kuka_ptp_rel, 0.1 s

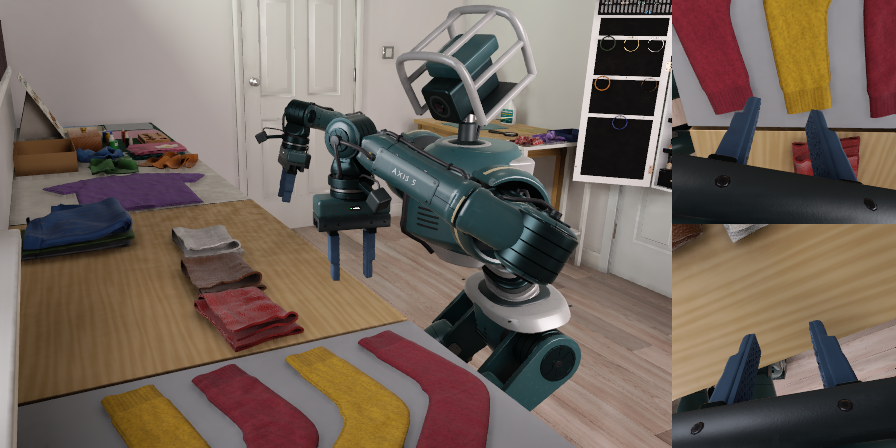R joints 120 76 -96 125 101 -95 47, 374 -306 937, 21 3 -98, 4 -100 -2, 44. L joints 116 70 -86 113 110 -113 -43, 360 328 980, -1 2 -100, 100 0 -1, 41. Torso joints 241. Base. Camera 584 1188 1337, -21 -93 -30, -98 22 1

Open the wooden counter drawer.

R: PTP_REL {A1 -0.18, A2 4.06, A3 0.46, A4 0.94, A5 -1.26, A6 -0.58, A7 -3.18}
R: GRIP(48.2)
